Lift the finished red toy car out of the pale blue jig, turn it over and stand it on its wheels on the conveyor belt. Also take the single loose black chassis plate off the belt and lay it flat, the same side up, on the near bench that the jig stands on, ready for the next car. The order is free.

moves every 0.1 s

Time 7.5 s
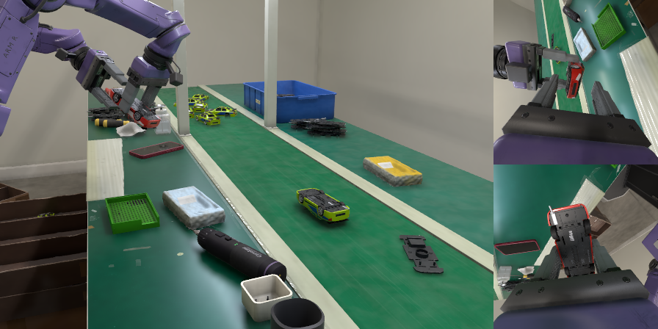C518 R428556530451586513451485414058e409486455 L420550535568555452446582517064e304507533

L529523479
L522517484
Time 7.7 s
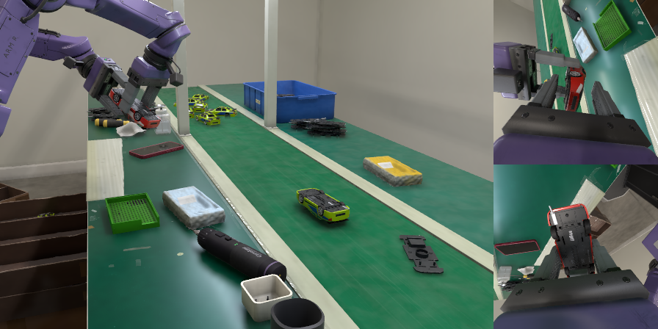C518 R428556530451586513451485414058e409487455 L425554531568555452446582517064e309509531

L513510490
hold
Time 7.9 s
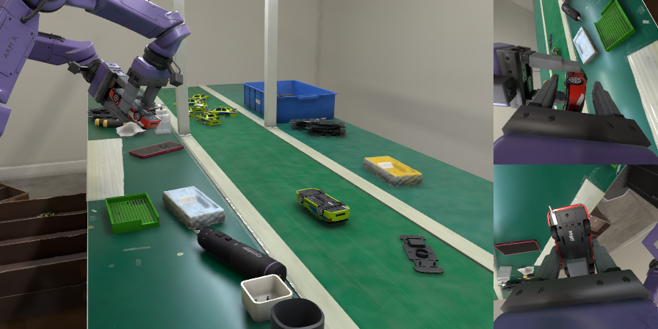C518 R428556530451586513451485414058e409487455 L428556529568555452446582517064e312511530

hold
L500500500500500500460
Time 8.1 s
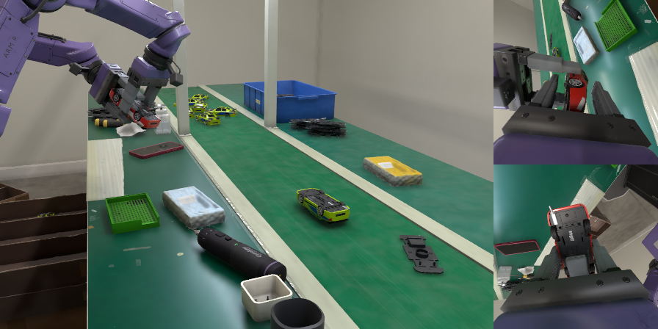C518 R427556530451586513451485414058e409487455 L428557529568555452446582517064e312511530

L500500500500500500460
L500500500500500500460
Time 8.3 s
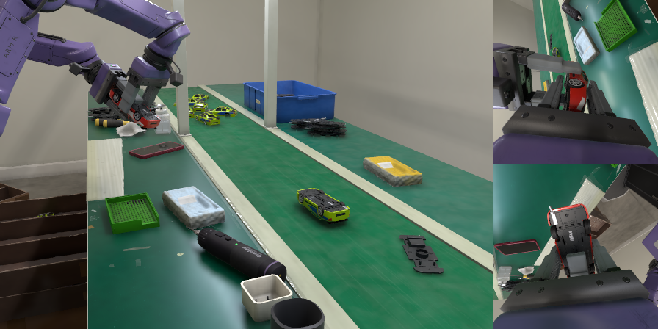C518 R427556530451586513451485414058e409487455 L428557529568555452446582517038e312511530

L500500500500500500461
hold
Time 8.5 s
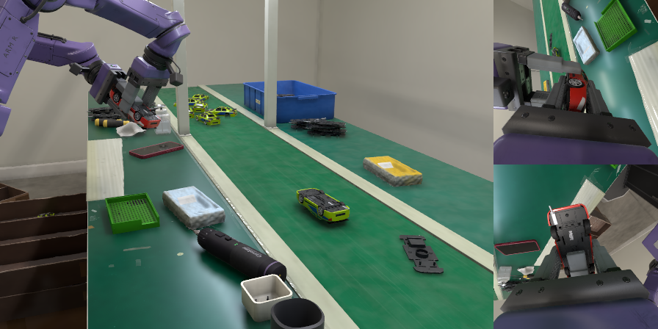C518 R428556530451586513451485414058e409486455 L429557529568555452446582517038e312511530

hold
hold
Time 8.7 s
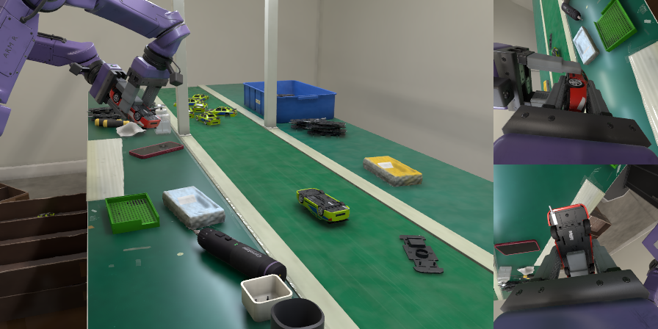C518 R428556530451586513451485414058e409486455 L428557529568555452446582517038e312511530

R500499500500500501500
hold
